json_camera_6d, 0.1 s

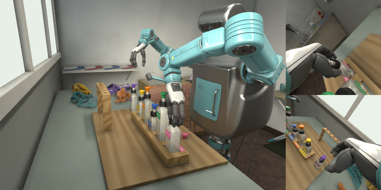R -21 -192 1136, 11 99 12, -79 16 -59, 44, tips 15 17 124, 24 77 125, 6 76 126. L 112 92 665, -2 96 28, -23 -27 93, 41, tips 15 -19 124, 24 -75 126, 6 -75 125. Base. Camera 447, 2 -96 -28
{"right": {"position": [-0.021, -0.192, 1.136], "rotation": [0.602, 0.033, -0.798, -0.791, 0.159, -0.590], "gripper": 0.044, "thumb": [0.015, 0.017, 0.124], "index": [0.024, 0.077, 0.125], "middle": [0.006, 0.076, 0.126]}, "left": {"position": [0.112, 0.092, 0.665], "rotation": [-0.972, 0.048, -0.229, -0.233, -0.275, 0.933], "gripper": 0.041, "thumb": [0.015, -0.019, 0.124], "index": [0.024, -0.075, 0.126], "middle": [0.006, -0.075, 0.125]}, "base": [0.000, 0.000, 0.000]}

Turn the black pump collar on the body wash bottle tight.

{"right": {"position": [-0.021, -0.192, 1.136], "rotation": [0.600, 0.033, -0.799, -0.793, 0.158, -0.589], "gripper": 0.044, "thumb": [0.015, 0.018, 0.124], "index": [0.024, 0.077, 0.125], "middle": [0.006, 0.076, 0.126]}, "left": {"position": [0.112, 0.092, 0.666], "rotation": [-0.975, 0.045, -0.217, -0.221, -0.276, 0.936], "gripper": 0.033, "thumb": [0.015, -0.023, 0.124], "index": [0.024, -0.069, 0.126], "middle": [0.006, -0.071, 0.125]}, "base": [0.000, 0.000, 0.000]}
